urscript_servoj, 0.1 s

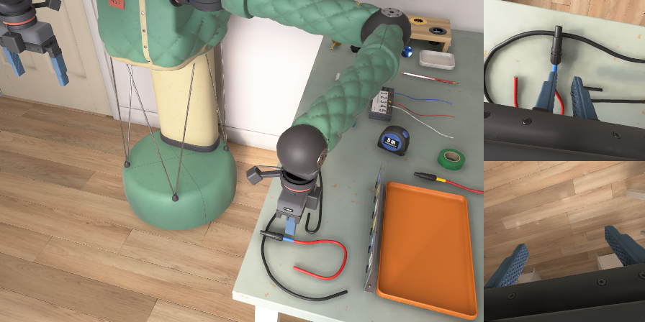R joints 104 23 -84 109 -75 96 -93, 637 79 247, 0 0 -100, 0 100 0, 110. L joints 84 81 -84 96 89 -90 -77, 691 688 45, 0 0 -100, -100 2 0, 22. Torso joints 519. Camera 1258 791 761, -68 -26 -69, -35 94 -1
servoj([1.8107, 0.3982, -1.4653, 1.8946, -1.3023, 1.6830, -1.6181]) # right
rq_move(0) # right
servoj([1.4613, 1.4208, -1.4584, 1.6721, 1.5478, -1.5649, -1.3395]) # left
rq_move(204) # left
set_torso([0.519])

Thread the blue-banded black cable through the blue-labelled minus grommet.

servoj([1.4557, 1.4992, -1.4382, 1.7640, 1.5610, -1.5795, -1.5288]) # left
rq_move(193) # left
